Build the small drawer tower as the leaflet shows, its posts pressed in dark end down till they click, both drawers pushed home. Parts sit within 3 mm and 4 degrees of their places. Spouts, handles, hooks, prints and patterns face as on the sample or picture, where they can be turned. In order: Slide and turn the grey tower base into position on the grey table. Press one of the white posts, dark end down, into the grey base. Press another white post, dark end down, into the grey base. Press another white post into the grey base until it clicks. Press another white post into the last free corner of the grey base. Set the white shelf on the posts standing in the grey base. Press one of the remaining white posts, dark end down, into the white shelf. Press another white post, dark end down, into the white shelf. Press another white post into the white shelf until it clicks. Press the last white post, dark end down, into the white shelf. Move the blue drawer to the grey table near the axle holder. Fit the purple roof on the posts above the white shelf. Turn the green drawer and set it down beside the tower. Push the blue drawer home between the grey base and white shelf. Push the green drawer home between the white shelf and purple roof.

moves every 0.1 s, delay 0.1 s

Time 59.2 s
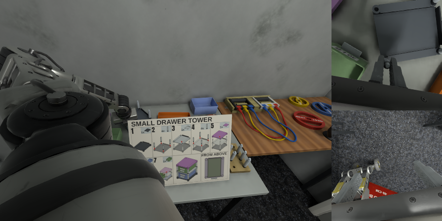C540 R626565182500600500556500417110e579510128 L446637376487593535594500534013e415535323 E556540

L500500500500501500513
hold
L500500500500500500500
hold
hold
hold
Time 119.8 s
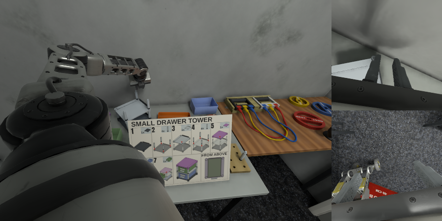C540 R626565182500600500556500417110e579510127 L462606424482581556595500531026e434537337 E556540

L569496496502507500500
L570497493503507500500
L570498490503506500500e538501512
L570500485502506499500
L569500482501505498500
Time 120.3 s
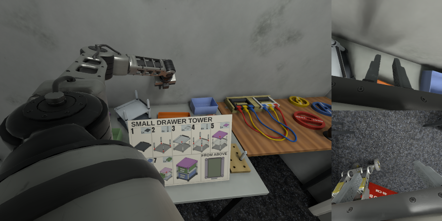C540 R626565182500600500556500417110e579510127 L498604422489578561598499519026e452539345 E556540

L567504477500504498500
L565505474500504498500
L564507470500503498500
L562508467499502497500e543504497
L559509463498500497500e544504494
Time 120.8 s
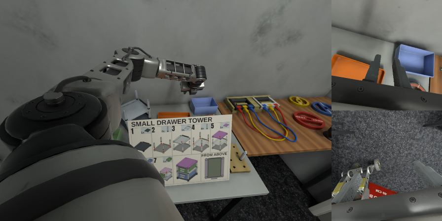C540 R626565182500600500556500417110e579510127 L534606409496578562599496512026e474542347 E556540

L556510460497499497500e544506491
L553513455496497497500e545509488
L550514452495496497500e545510485
L546515448495495498500e543511481
L542516445494493498500e542511477
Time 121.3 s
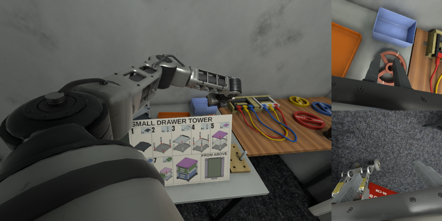C540 R626565182500600500556500417110e579510127 L564612387498582557598491516026e498545342 E556540

L536517441493492498500
L530517438492491499500
L524516435491490501500
L518514434491490502500
L512511440492492502500
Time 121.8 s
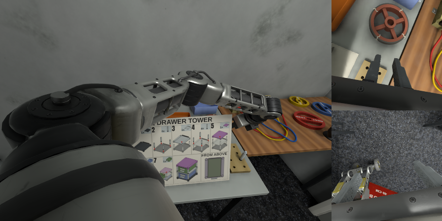C540 R626565182500600500556500417110e579510127 L582621355492589545594493532026e518552328 E556540

L507509449494493502500
L504506464495495502500
L502505478497497501500e508500491
L501502491498498500500
L501500497
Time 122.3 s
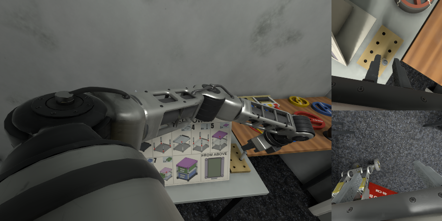C540 R626565182500600500556500417110e579510128 L586625331484592534590500543026e526556319 E556540

L500500500500500500500
hold
L500501500
L500506501
L501512501
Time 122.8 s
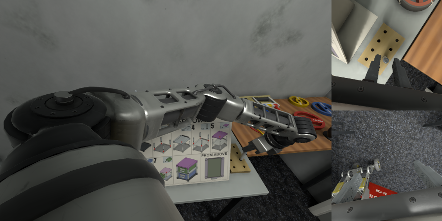C540 R626565182500600500556500417110e579510127 L587626330484593534590500544026e526555318 E556540

L501521501
L501526501
L500524500
L500516500
L500508500500501500500
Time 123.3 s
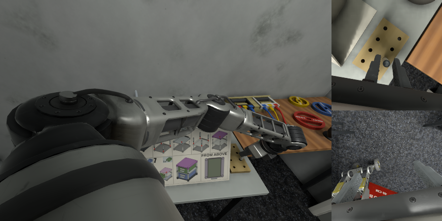C540 R626565182500600500556500417110e579510127 L587636331484593534590500544026e528561313 E556540

hold
hold
L500500500500500500474
hold
hold
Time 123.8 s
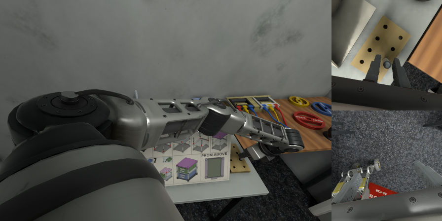C540 R626565182500600500556500417110e579510127 L587638331484593534590500543014e528562312 E556540

hold
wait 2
L500493500
L500487501
L498485505
L496487510499499501500
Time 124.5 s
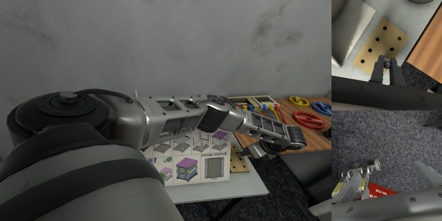C540 R626565182500600500556500417110e579510127 L587635331484593534590500543013e528560314 E556540

L491490520498498502500
L486492532497498502500
L479491544496498502500
L474489552496499502500
L469488555496499501500e477489527
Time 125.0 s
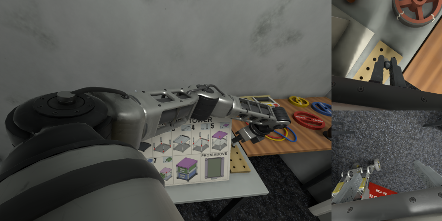C540 R626565182500600500556500417110e579510127 L579629347480594529589505545013e523557321 E556540

L465488554496499501500
L461487552496499500500
L458487548497499500500
L455486545498500500500
L452486543498500499500
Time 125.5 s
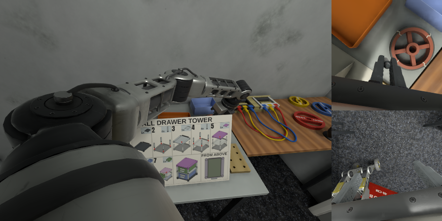C540 R626565182500600500556500417110e579510127 L559622375479595522588509546013e507553335 E556540

L449486541e456488520
L447486538499500499500e457488517
L445486534499500499500e454489513
L443487531500501498500e450490510
L441487528501501498500
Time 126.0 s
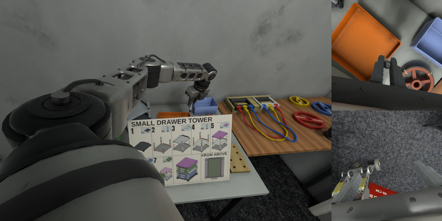C540 R626565182500600500556500417110e579510127 L530615395481596520589508546013e484547345 E556540

L440488525501501498500
L439490521501501499500
L437491517502501499500
L435493514503502499500
L434494510503502500500
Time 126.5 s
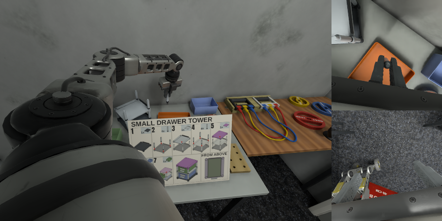C540 R626565182500600500556500417110e579510127 L497609406485596523590503544013e457542346 E556540

L434496505503502500500
L434498500503502500500
L434500495503502500500
L435502490503503501500
L436505484503503501500e459485470
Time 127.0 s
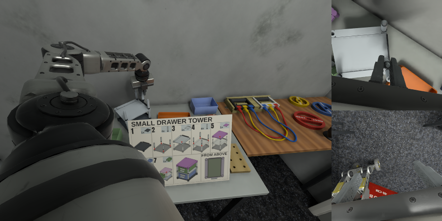C540 R626565182500600500556500417110e579510127 L462608407486594530592501540013e431536336 E556540

L440506480503503501500e463487468
L449507478502502500500
L459507480502502500500
L472505485
L483503491
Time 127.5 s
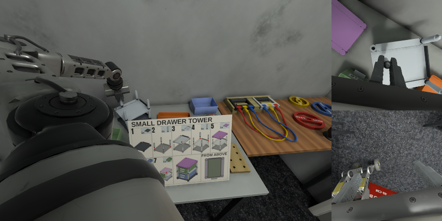C540 R626565182500600500556500417110e579510127 L435611396487593535593500535013e414529320 E556540

L492502496500500501500
hold
hold
L501499500
L500500500
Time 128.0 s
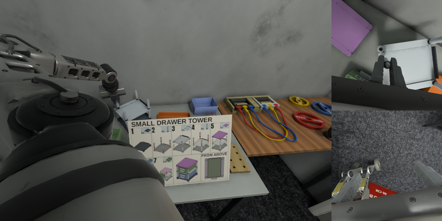C540 R626565182500600500556500417110e579510127 L432612395486593535594500535013e412527318 E556540

L495501504
L490502508500500499500
L487503511
L486505511
L490508507
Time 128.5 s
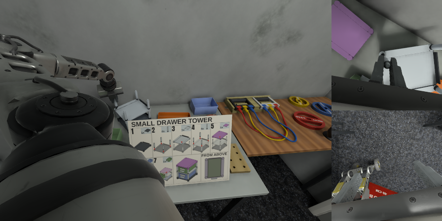C540 R626565182500600500556500417110e579510127 L427613398487593535594500535013e413528319 E556540

L496509503
L499509501
L500510500
L500511500
L500511500
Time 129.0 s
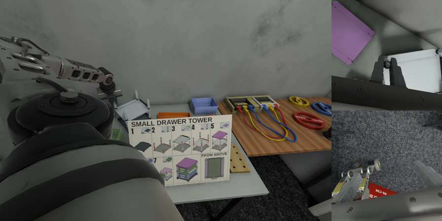C540 R626565182500600500556500417110e579510128 L425618400487593535594500535013e414529321 E556540

L500514500
L500517500
L500518500
hold
hold
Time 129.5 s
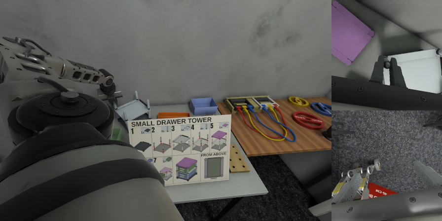C540 R626566182500600501556501417110e579510129 L425618400487592537593499536013e415529323 E556540

L501513500
L501509500
L501505500
L500501500
L500500500
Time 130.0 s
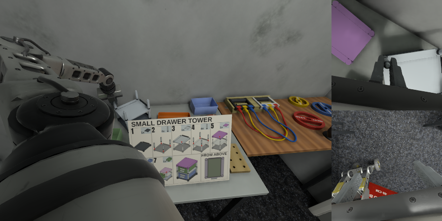C540 R626565182500600500556500417110e579510128 L425618400487593535593500536013e415529321 E556540

L501500500500501500513
hold
hold
hold
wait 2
L499494500
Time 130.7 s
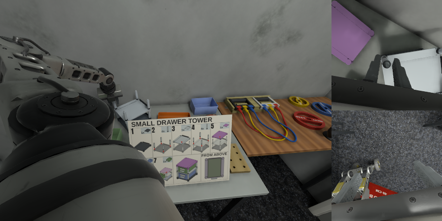C540 R626565182500600500556500417110e579510127 L426618399487593535594500535026e415529321 E556540

L499488500e494500492
L500479500
L501473500
L500476500
L500484500
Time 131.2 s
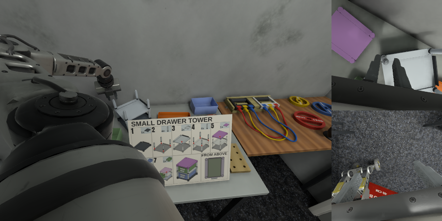C540 R626565182500600500556500417110e579510128 L425608399487593536594500535026e412528318 E556540

L500493500
hold
hold
B500500499
B500500491
B500500476
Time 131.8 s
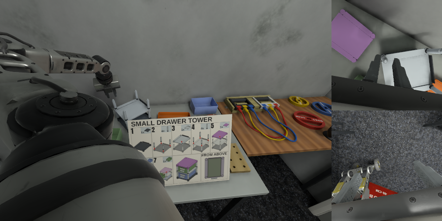C540 R626565182500600500556500417110e579510128 L425605399487593535594500535026e411527316 E556540

R500500499 L501500501 B500500458
L502499501 B500500445
B500500436
R500500499 L501500500 B500500433
B500500435
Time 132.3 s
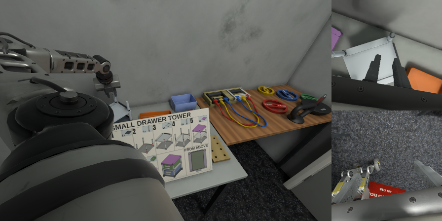C540 R626565182500600500556500417110e581510130 L426605400487593535594500535026e409527315 E556540

B500500443
B500500456
R500500501 B500500472
L499500499
R500500502 L498500499
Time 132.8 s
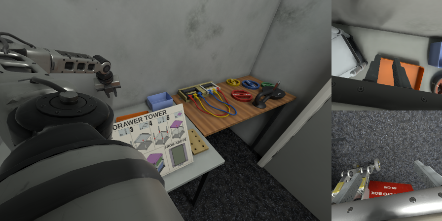C540 R626565182500600500556500417110e579510128 L426605400487593535594500535026e411527317 E556540

hold
hold
hold
R500499499 L501500500500499500504
R499496495 L503501501501496498500
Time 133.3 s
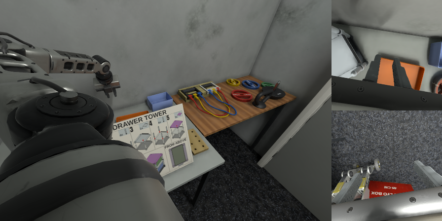C540 R626565182500600500556500417110e579509128 L425605399487593535594500535028e411527317 E556540

R499491488 L506503503502491496500
R498482475 L510504505503485493500
R497474464e483510484 L514506507504478491500
R497470460e478495487 L518508509505472488500
R496470461e475483491 L521509511506467486500
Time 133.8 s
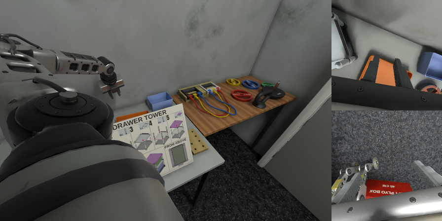C540 R625556170500600501557501418110e575514122 L430607402488592537580487559030e413528319 E556540

R497477469e478480495 L521509512506464484500
R498486480e486486498 L521509511507463484500
R499494491 L521509511507463484500
L521509511507463484500
L520509510507463484500
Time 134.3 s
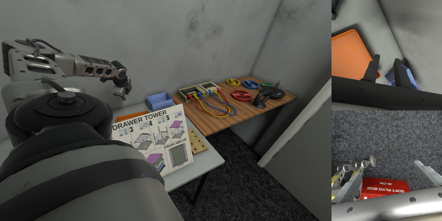C540 R624548159500600501556500417110e566507120 L442612408489591540521462590030e419531326 E556540

L520509510507464484500
L520508510507464484500
L519508510506463484500
L519509510506463484500
L520509511507463484500
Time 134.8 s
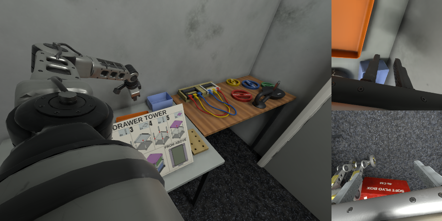C540 R624548159500600500556500417110e566507120 L452617413486589543450456575030e427535333 E556540

L520509511507463485500
L520509510507463484500
L520509510507464484500
L520509510507464484500
L521509510507464484500
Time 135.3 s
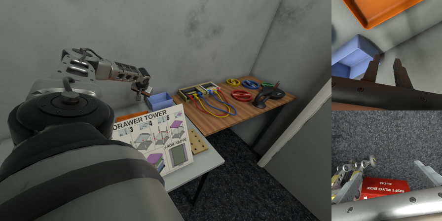C540 R624548159500600500556500417110e566507120 L463621419482588544406472519030e438540339 E556540

L520509510506464485500e529507510
L518508509505469487500e527507508
L516505508505474489500
L511506505504481492500
L508504504503488494500
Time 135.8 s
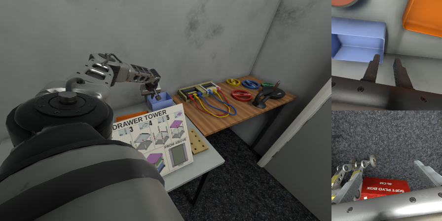C540 R624547159500600500556500417110e566507120 L472625424479588542407496463030e452544344 E556540

L504502502501494497500
hold
hold
L499503502
L497507505501501500500
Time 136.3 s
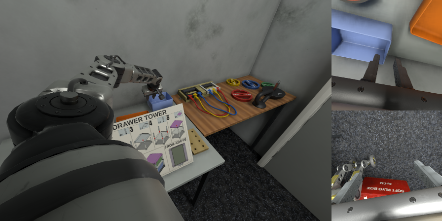C540 R624547159500600500556500417110e566507120 L474626425479588542411500455030e455546345 E556540

L496513507
L496517507
L498518504
L499516502
L500514500
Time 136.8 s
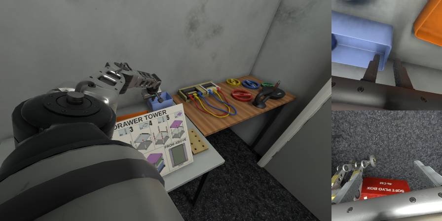C540 R624547159500600500556500417110e566507120 L472634427479588542410500456030e460551345 E556540

L500511500
L500506500
hold
L500500500
L500500500500500500470
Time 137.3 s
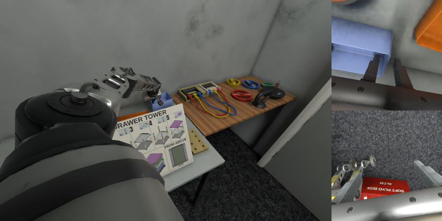C540 R624547159500600500556500417110e566507120 L472638427479588543410500456030e463555344 E556540

hold
hold
hold
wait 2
L500493500
L500485500
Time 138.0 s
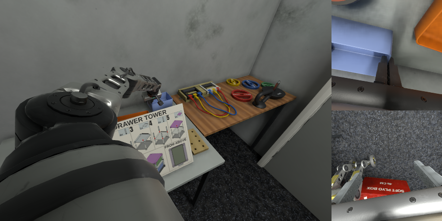C540 R624547159500600500556500417110e566507120 L472638427479588542410500456002e463555344 E556540

L500481501
L500483500
L500490500
hold
hold
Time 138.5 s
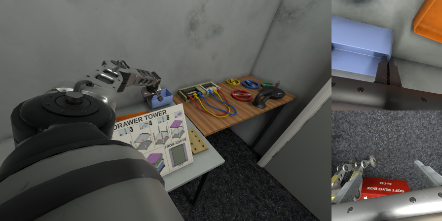C540 R624547159500600500556500417110e566507120 L472630427479588542410500456002e459550345 E556540

L501494500
L501486500
L501474499500502500500
L504465496500506500500
L510457491500513499500
L515455486500519499500
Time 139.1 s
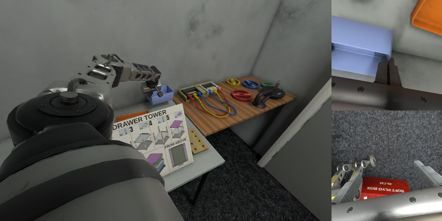C540 R624547159500600500556500417110e566507119 L473620427481588543409500460002e452544344 E556540

L519456482500524500500
L521458480500527500500
L522459480500529500500
L523459480500529500500
L523459479500529500500
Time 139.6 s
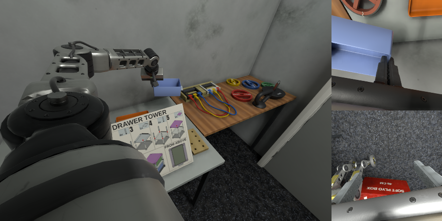C540 R624547159500600500556500417110e566507120 L483597417501588547400500503002e435536338 E556540

L522460479500528500500
L520464481500525499500
L517470483500521499500
L512479488500515500500
L507487493500509500500
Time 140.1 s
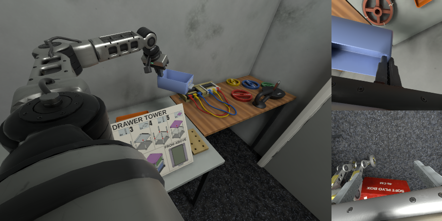C540 R624547159500600500556500417110e566507120 L494577407523588542413500549002e429534334 E556540

L504494497
hold
hold
hold
B500500502
B500500506
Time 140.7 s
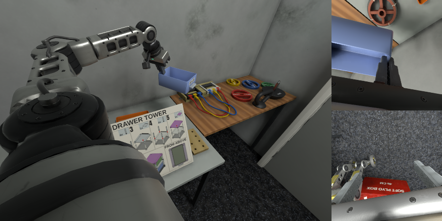C540 R624547159500600500556500417110e566507120 L496574405526588540417500556002e429534334 E556540

B499500511
B499500518
B498500524
R501500501 L499499500 B498500531
B497500536
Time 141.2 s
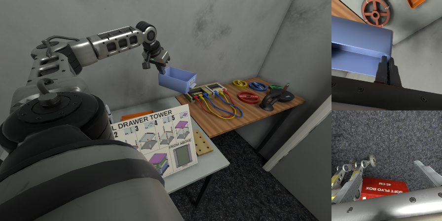C540 R624547159500600500556500417110e566507120 L496574405526588540417500555002e429534334 E556540

B497500542
B497500547
L499500500 B497500553
B496500557
B496499562
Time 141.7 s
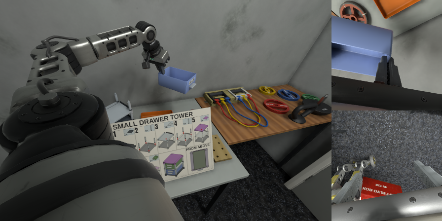C540 R625547159500600500556500417110e566507120 L495574405526588540417500556002e429534334 E556540

B496499566
B496500570
R500500501 L500500500 B495500574
L499500500 B495500577
R500500500 B495500579
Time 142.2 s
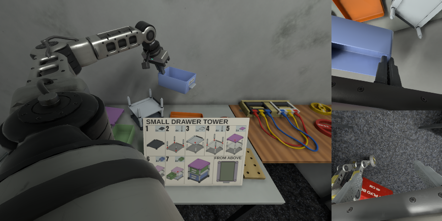C540 R625547159500600500556500417110e566507120 L495574405526588540417500556002e429534334 E556540

B494500582
L500500500 B494499584
B494499585
B495499586
B495500586
